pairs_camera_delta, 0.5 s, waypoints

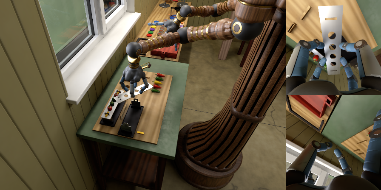R 150 -454 1589, -54 48 70, -40 59 -71, 16, tips 0 -18 179, 146 0 157, 0 18 179, -146 0 157. L -53 -29 1231, -2 74 67, 98 13 -11, 68, tips 0 41 179, 48 -6 179, 4 -47 179, -44 4 178. Camera 981, 2 -74 -67

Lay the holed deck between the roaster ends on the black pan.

R: position x=+0 y=+0 z=+0 grip=-1 thumb thumb_x=+0 thumb_y=+0 thumb_z=+0 index index_x=+0 index_y=+0 index_z=+0 middle middle_x=+0 middle_y=+0 middle_z=+0 ring ring_x=+0 ring_y=+0 ring_z=+0 | L: position x=-13 y=+63 z=-58 rotation rx=+0.6 ry=-24.9 rz=-22.5 grip=-15 thumb thumb_x=+0 thumb_y=-10 thumb_z=-3 index index_x=-16 index_y=+6 index_z=-5 middle middle_x=-4 middle_y=+15 middle_z=-4 ring ring_x=+13 ring_y=-4 ring_z=-5
